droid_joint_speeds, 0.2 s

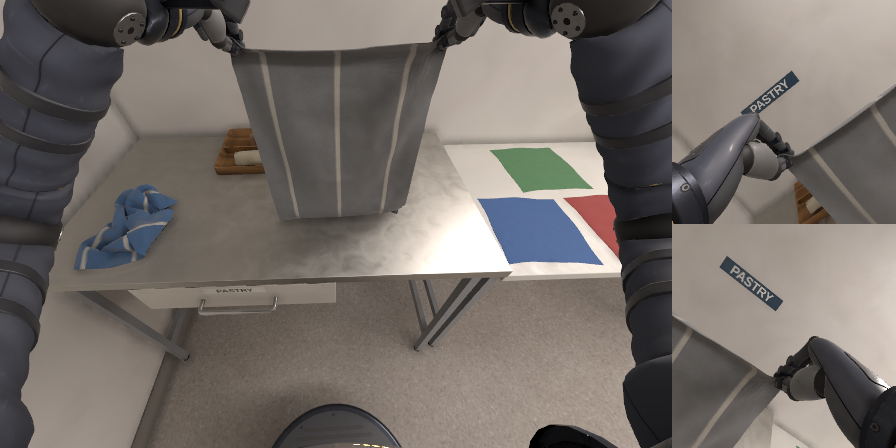R joints 76 42 -34 116 39 -83 40, 600 -196 1323, 63 9 -77, 76 10 64, 0, tips 14 42 124, 21 50 126, 6 49 127, -12 47 122, -27 49 109. L joints 79 32 -40 114 32 -87 44, 604 125 1321, 63 -10 -77, -76 13 -64, 0, tips 13 -39 124, 21 -49 125, 5 -50 126, -12 -47 122, -28 -49 109. Torso joints 728. Base. Head -3 49. Camera 128 -4 1437, 66 -3 -75, -5 -100 0

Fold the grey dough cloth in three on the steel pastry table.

[-0.13, 0.14, 0.09, 0.24, 0.21, -0.06, 0.02, 1.00, 0.000, 0.000, 0.000, 0.000, 0.000, 0.000, 0.000, 0.000, 0.000, 0.000, 0.000, 0.000, 0.000, 0.000, 0.000, -0.11, 0.09, 0.07, 0.27, 0.13, -0.14, 0.07, 1.00, 0.000, 0.000, 0.000, 0.000, 0.000, 0.000, 0.000, 0.000, 0.000, 0.000, 0.000, 0.000, 0.000, 0.000, 0.000, 0.000, 0.000, 0.000, 0.00, 0.00, 0.00]
